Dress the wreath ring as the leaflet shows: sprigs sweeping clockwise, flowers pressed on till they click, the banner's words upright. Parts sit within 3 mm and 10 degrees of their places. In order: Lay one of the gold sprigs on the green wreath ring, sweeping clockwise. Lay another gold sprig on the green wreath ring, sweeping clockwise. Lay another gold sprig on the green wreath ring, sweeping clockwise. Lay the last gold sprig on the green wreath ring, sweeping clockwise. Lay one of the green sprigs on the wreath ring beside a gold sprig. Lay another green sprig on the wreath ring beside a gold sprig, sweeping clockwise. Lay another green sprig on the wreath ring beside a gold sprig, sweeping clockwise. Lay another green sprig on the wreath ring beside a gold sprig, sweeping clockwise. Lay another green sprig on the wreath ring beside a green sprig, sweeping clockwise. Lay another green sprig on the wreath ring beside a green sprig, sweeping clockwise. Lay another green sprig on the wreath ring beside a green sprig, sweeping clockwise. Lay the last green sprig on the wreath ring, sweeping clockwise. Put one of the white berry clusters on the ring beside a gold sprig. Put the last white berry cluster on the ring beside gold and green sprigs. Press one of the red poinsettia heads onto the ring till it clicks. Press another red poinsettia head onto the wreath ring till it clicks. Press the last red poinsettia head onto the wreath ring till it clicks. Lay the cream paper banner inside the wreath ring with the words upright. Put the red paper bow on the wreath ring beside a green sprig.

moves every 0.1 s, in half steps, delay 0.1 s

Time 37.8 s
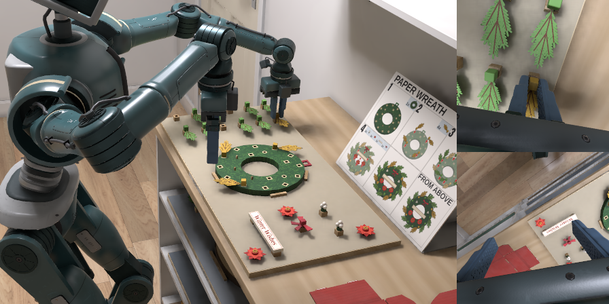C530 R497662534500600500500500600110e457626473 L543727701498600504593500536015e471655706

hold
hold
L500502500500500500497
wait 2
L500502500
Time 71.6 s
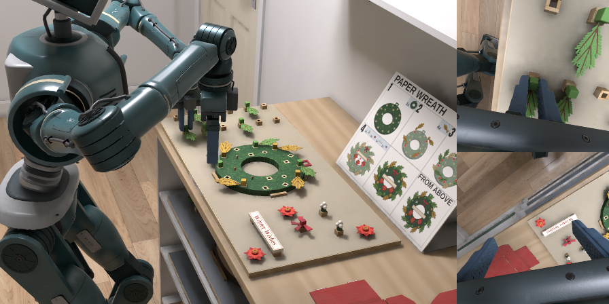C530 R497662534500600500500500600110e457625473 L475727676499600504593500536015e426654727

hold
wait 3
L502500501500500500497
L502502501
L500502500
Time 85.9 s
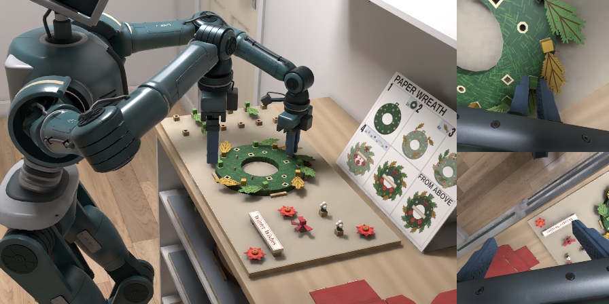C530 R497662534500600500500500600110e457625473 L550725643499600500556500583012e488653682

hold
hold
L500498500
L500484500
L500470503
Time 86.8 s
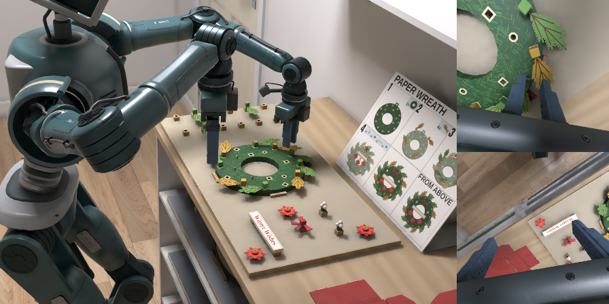C530 R497662533499600500500500600110e457625473 L548720649500600500560500580021e486651686

L462500597502522501500e450494570
L459500605502524501500e442492571
L458500606502524501500e442492564
L460500606500524503500
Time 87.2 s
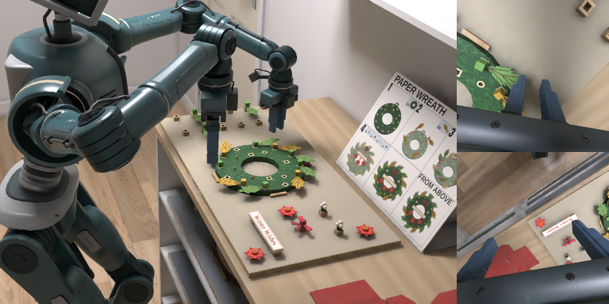C530 R497662534499600500500500600110e457625473 L539720671500600502573499569021e476650701

L460500606500524503500
L459500605502524501500
L459500605502524501500
L460500603502524501500
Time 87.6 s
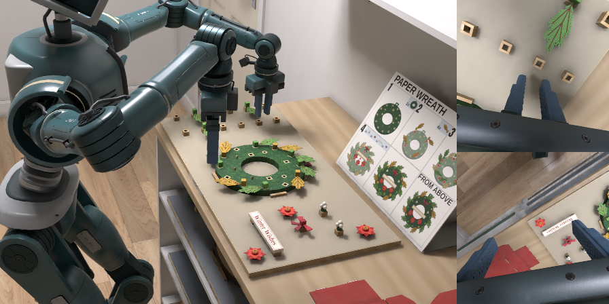C530 R497662534500600500500500600110e457625473 L530720694499600503584499554021e462650713

L463500600502524501500
L466500593502522501500e454500523
L472500572502516501500e468498515
L482500549502512501500e478496508
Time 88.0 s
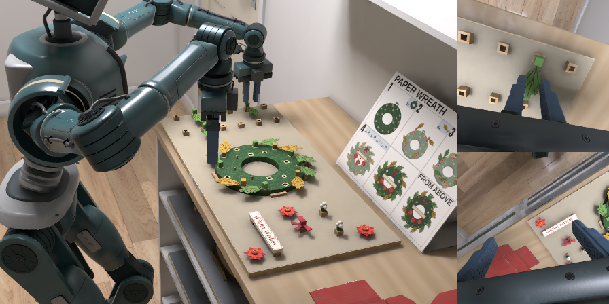C530 R497662534500600500500500600110e457625473 L522720715499600504592499539021e450651720

L490504525
L498508506
L500508500500500500500
hold
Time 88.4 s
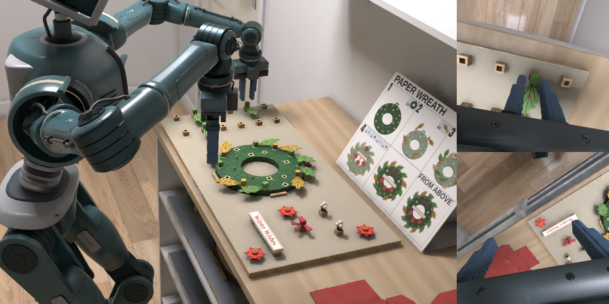C530 R497662534500600500500500600110e457625473 L521721720499600504593499536021e448651721

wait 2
L503502500
L506506499499500502500
L503512500
L500516500500500500493
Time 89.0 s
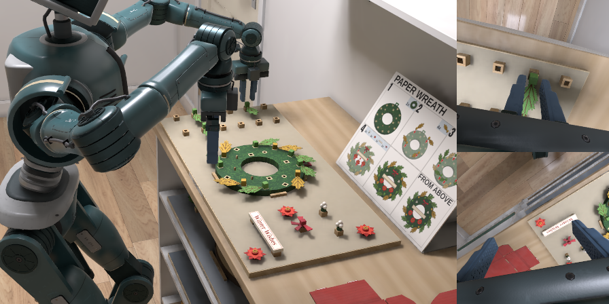C530 R497662534500600500500500600110e457625473 L521722720499600504593500536021e449651721

L500516500
L500512500
L500506500
hold
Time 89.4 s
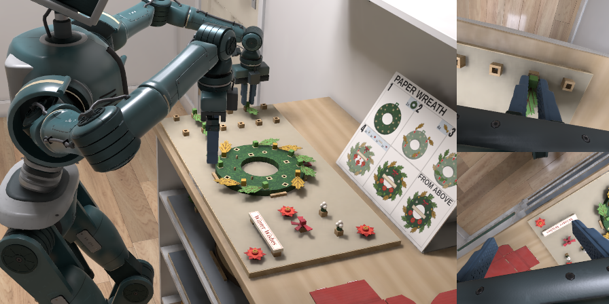C530 R497662534500600500500500600110e457625473 L521725720499600504593500536014e449652721

hold
L500502500500500500497
hold
L500502500
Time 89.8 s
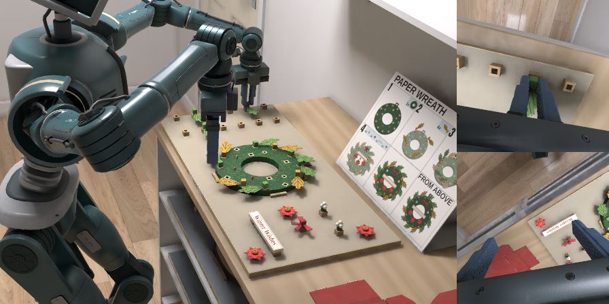C530 R497662534500600500500500600110e457625473 L521726720499600504593500536013e449652721

hold
hold
hold
hold
L500498500
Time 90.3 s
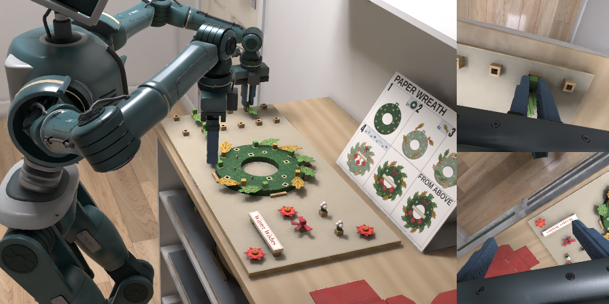C530 R497662534500600500500500600110e457625473 L521726720499600504593500536012e449652721

L500492500
L502484501
L502476501
L500468500
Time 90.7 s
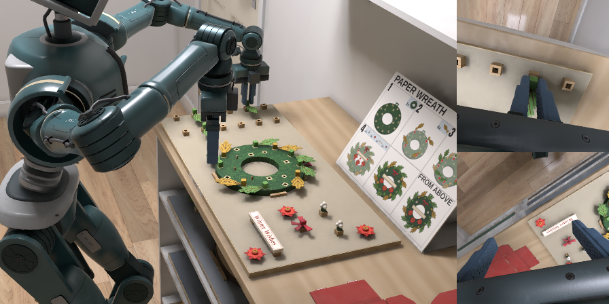C530 R497662534500600500500500600110e457625473 L521724720499600504593500536012e449652721

L500464497500496500500
L498470480500482500500
L495478458501464498500
L493488431500440497500
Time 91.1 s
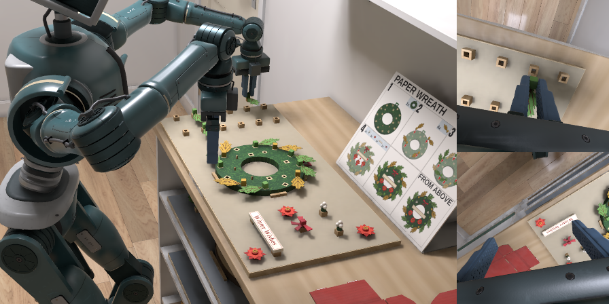C530 R497662534500600500500500600110e457625473 L521717718499600504591500541012e448650721

L490496409498418496500
L487500399498410496500e512492494
L488500395500406497500e516488492
L486500391500402497500e528492487
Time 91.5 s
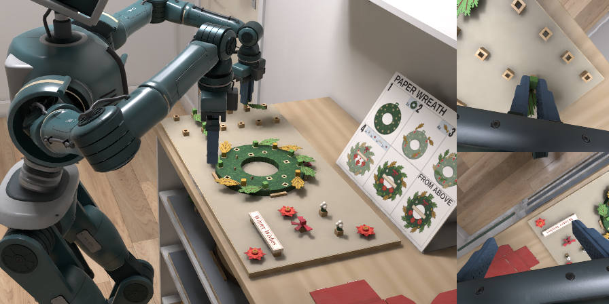C530 R497662534499600500500500600110e457625473 L519716700499600502557498582012e448650721

L486500391498400496500e529492485
L486500391498400496500
L486500391497400498500
L486504391497400498500
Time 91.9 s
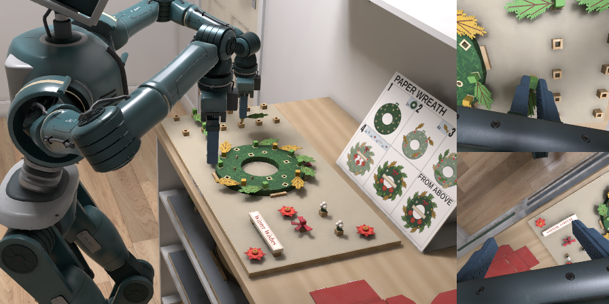C530 R497662534499600500500500600110e457625473 L516715676501600501487499599012e455648717

L487508396498404499500
L490514416497422500500e547500466
L492520438496442499500e534498473
L495518464498464499500e521504483
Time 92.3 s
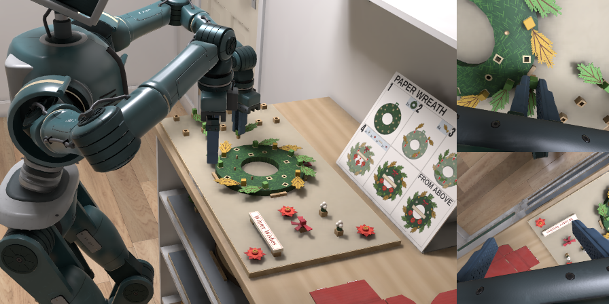C530 R497662533500600500500500600110e457625473 L513717654500600500427500569012e466648710

L498514486e509506492
L500508497
hold
hold
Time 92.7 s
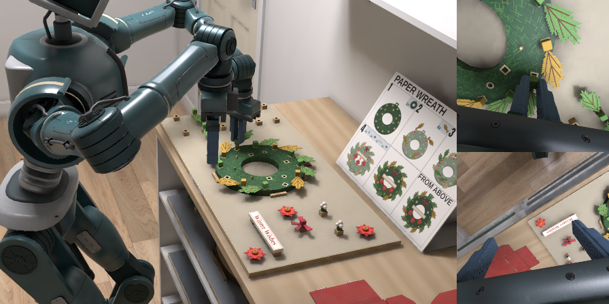C530 R497662533499600500500500600110e457626474 L513721649501600500417501556012e469648708

hold
L500502503499498502500
L500502503496498502500
L499502504496500502500
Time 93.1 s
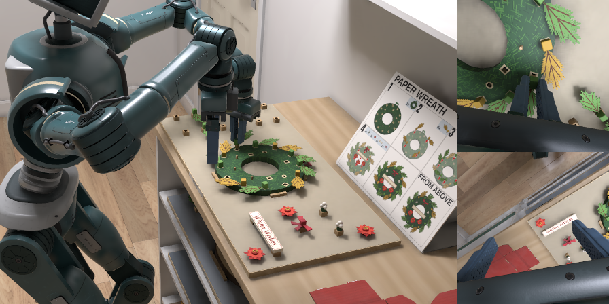C530 R497662534500600500500500600110e457626474 L513721649500600499417501556012e469648708

L500506503
L500510500
L500512500
L500512500
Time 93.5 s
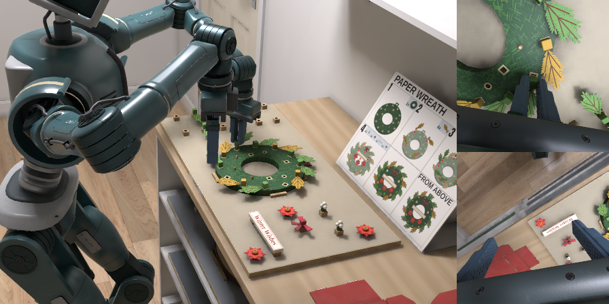C530 R497662534500600500500500600110e457626474 L513722650500600497417501556012e468649709

L500512500
L500512500
L500510500
hold
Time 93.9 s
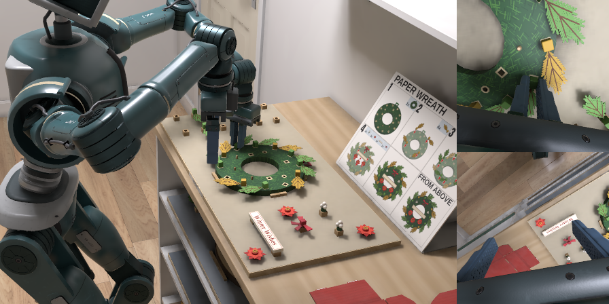C530 R497662534500600500500500600110e457626474 L513725650499600497417501556012e468650708

hold
L500500500500500500510
hold
hold
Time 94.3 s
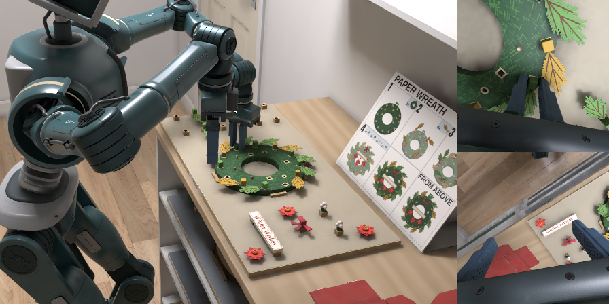C530 R497662534500600500500500600110e457626474 L513725650500600497417501556021e469651708

hold
hold
L500490500
L500474500
L495470509500494500500
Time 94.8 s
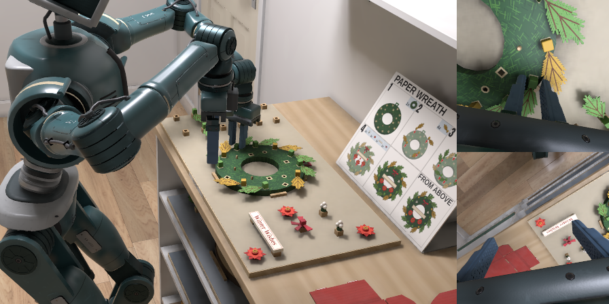C530 R497662534500600500500500600110e457626474 L513724650499600497417501556022e468650708

L486484525502488501500
L473494545502478501500
L461498566502466501500
L453500580503460500500e422500548
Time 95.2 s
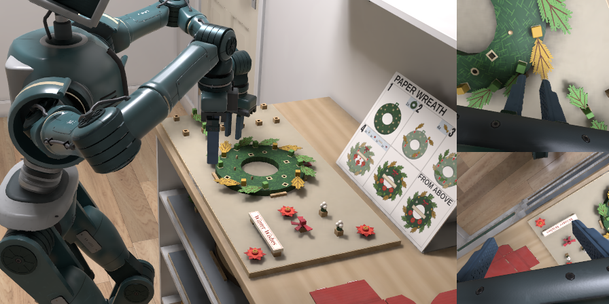C530 R497662533499600500500500600110e457626474 L509720657499600498411500545022e463649713

L448502586504456501500
L447500588504456501500
L446502589504456501500
L447500588504456501500
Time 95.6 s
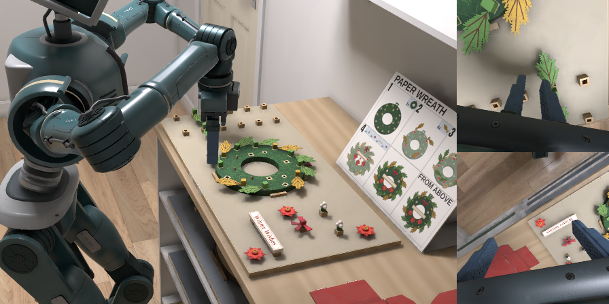C530 R497662534499600500500500600110e457625473 L497720676499600500401499514022e444651723

L447500591504454501500
L450500588503456500500
L452500582503460500500
L460502568504466501500
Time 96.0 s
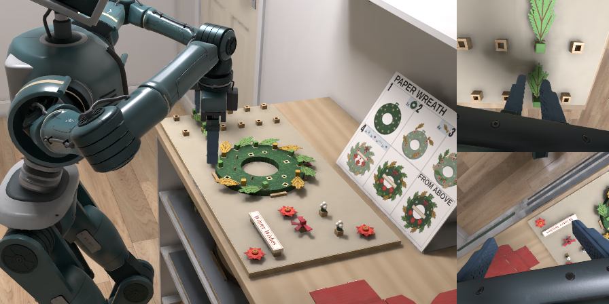C530 R497662534499600500500500600110e457625473 L486720695499600502402500480022e422654727

L471502551504474501500
L483504528503486500500
L494508511
L499508502
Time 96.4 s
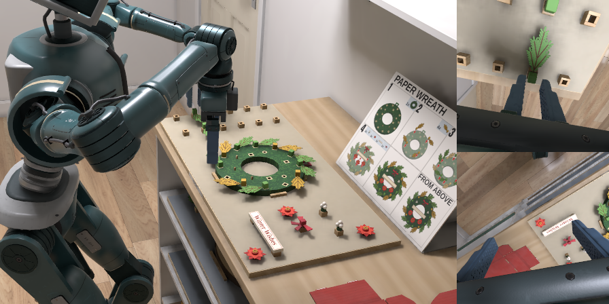C530 R497662534500600500500500600110e457625473 L480721704499600503407500464022e411656727

L501504498500500500500
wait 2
L500500500
L500502503
L501504506500502500500
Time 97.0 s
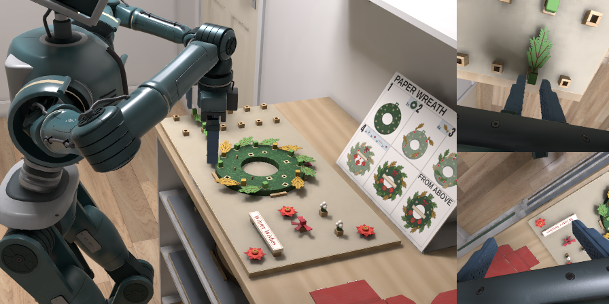C530 R497662534500600500500500600110e457625473 L480722704499600503407500464022e411656727

L500510503
L500516500500500500493
L500516500
L500512500
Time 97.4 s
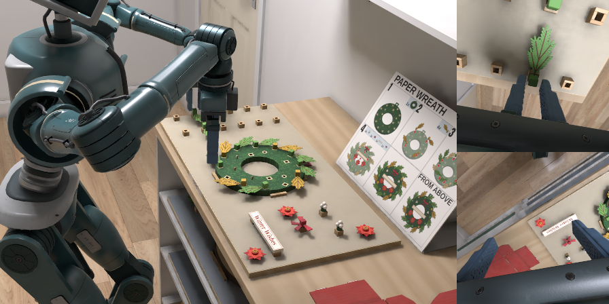C530 R497662534500600500500500600110e457625473 L480725705499600504406500465017e411656727

L500506500
hold
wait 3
L500502500500500500497
hold
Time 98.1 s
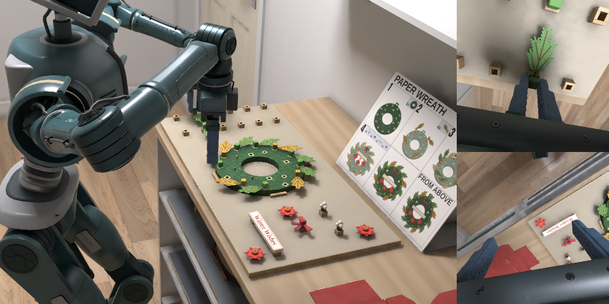C530 R497662534500600500500500600110e457625473 L480726705499600504406500465015e411656727

L500502500
hold
hold
hold
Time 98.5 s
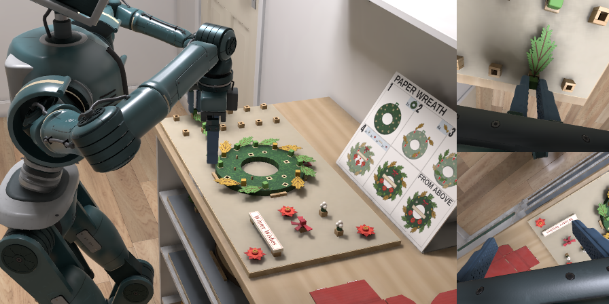C530 R497662534500600500500500600110e457625473 L480726705499600504406500465012e411656727

hold
L500496500
L500492500
L500484500
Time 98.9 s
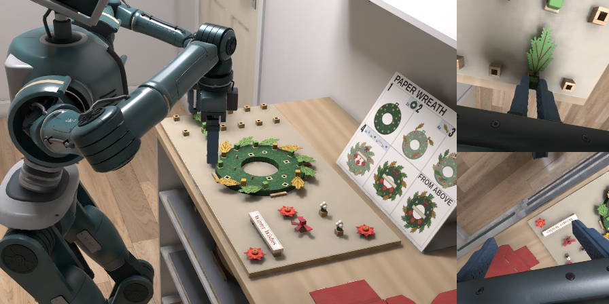C530 R497662534500600500500500600110e457625473 L480726705499600504406500465012e411656727

L500478500
L500470500
L502464497500502500500
L506468482502516501500
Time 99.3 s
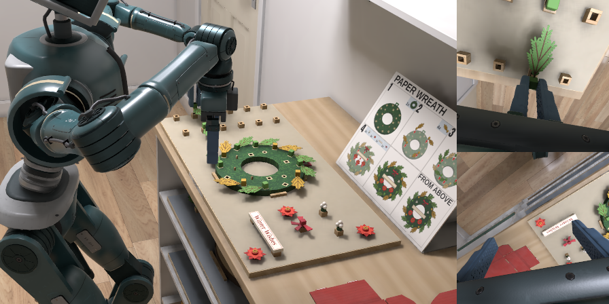C530 R497662534500600500500500600110e457625473 L480720705499600503406500465012e410656727

L511474460499532502500
L520486432498552503500
L526496411498570503500
L530500397498580503500
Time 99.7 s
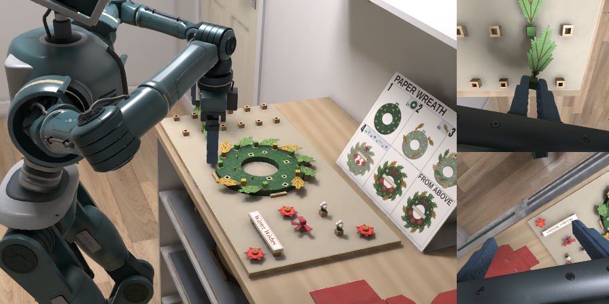C530 R497662534500600500500500600110e457625473 L484715694499600504400499495012e416655727

Re502500501 L530500389496584502500e601478487
L532500388496588502500
L532500391497588500500
L530502387496588502500
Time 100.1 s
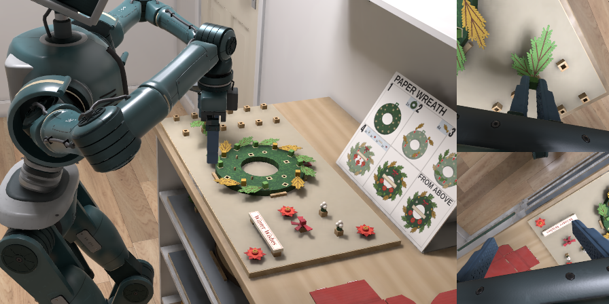C530 R497662534500600500500500600110e457625473 L490715670499600503417498556012e438650725

L532500388496588502500
L532500388497588500500e608480432
L532500388497588500500
L533498389497588500500
